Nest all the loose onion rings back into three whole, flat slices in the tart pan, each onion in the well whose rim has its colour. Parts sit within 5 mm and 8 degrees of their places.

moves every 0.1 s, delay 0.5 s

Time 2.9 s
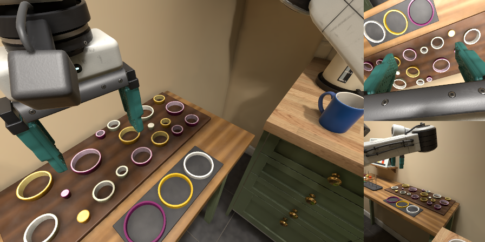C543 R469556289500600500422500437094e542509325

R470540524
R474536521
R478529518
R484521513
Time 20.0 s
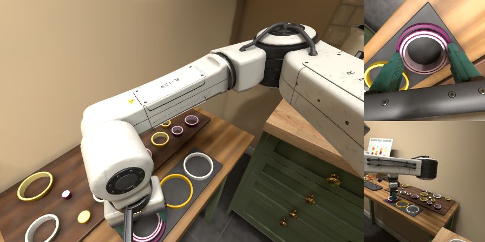C543 R479611280500600500405500468078e545539329

R500491501
R499482505500500500493
R496480520
R494484535
R492490546
R490496550
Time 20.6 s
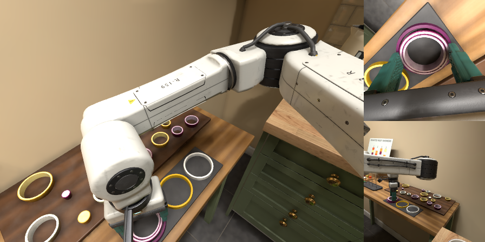C543 R479610281500600500405500467074e545538329

R490499552
R491501551
R492502545
R493504536
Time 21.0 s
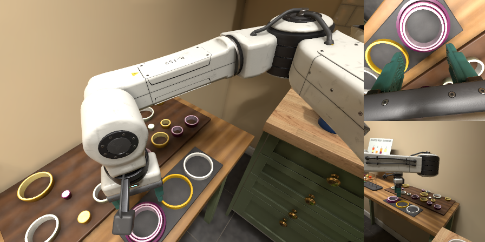C543 R476603294500600500405500467067e550534329

R495506525
R497506516
R499504507
R500501502
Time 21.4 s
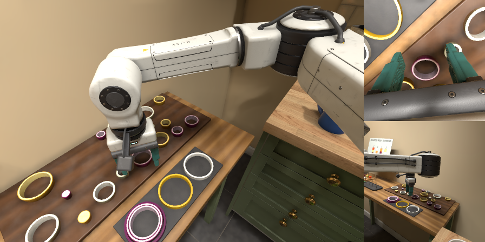C543 R472603315500600499405500468067e553534329

hold
hold
hold
R499505500
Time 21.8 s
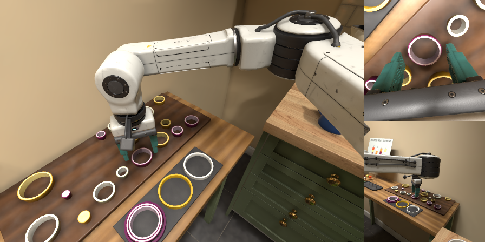C543 R471606323500600500405500468067e552535329

R499510499
R500512499
R500509500
R500505500
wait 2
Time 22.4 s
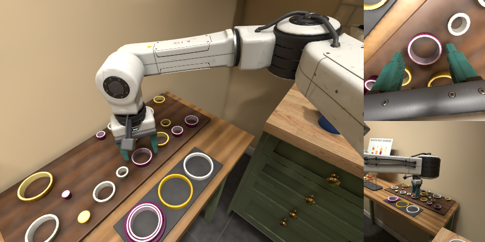C543 R471607323500600500405500467067e552537329

R501500500500500500488
hold
R500500500
hold
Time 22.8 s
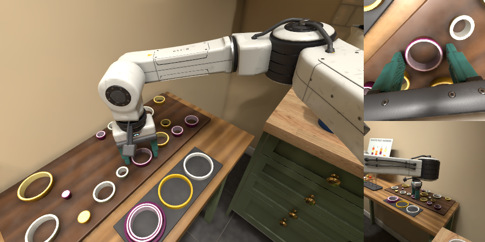C543 R470610322500600500405500467067e551538329

R500500500
hold
hold
hold
R500490500
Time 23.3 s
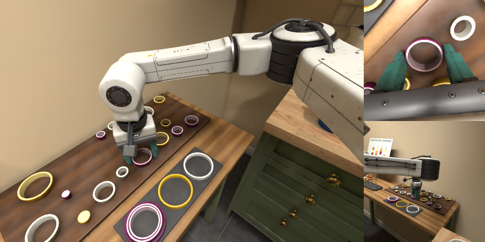C543 R471611322500600500405500467059e551538329

R501480496
R504477481e503491500
R507482465
R509489453
R510495448
R510499445
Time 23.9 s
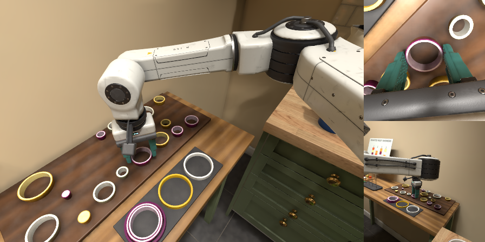C543 R471607322500600500405500467059e552536329

R510502447
R509505453
R507508462
R505510475
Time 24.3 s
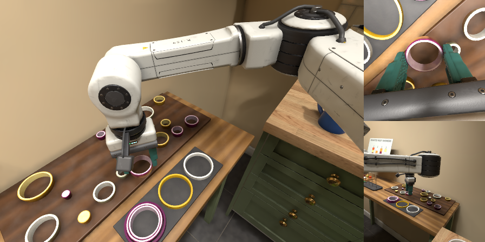C543 R474601304500600500405500468059e552533329

R503510486
R501507494
R500502498
hold
